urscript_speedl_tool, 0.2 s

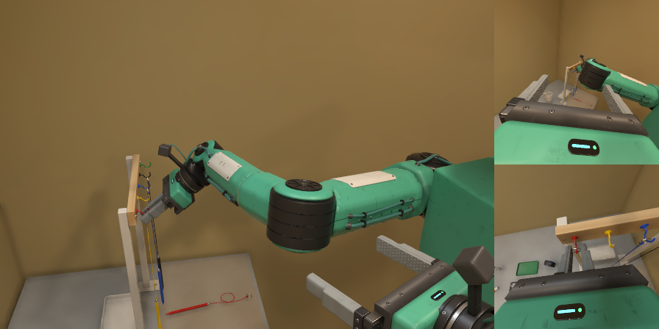R -239 600 900, -77 63 -14, -17 1 99, 16. L 124 353 423, -60 7 80, 80 1 60, 110. Camera 1895, 0 46 89, 100 0 0

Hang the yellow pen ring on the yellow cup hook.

speedl(in_tool([0.005, -0.003, -0.014, 0.00, -0.63, 0.00]), a=5) # right
rq_move(233) # right
speedl(in_tool([0.000, 0.000, 0.000, 0.00, 0.00, 0.00]), a=5) # left
rq_move(0) # left
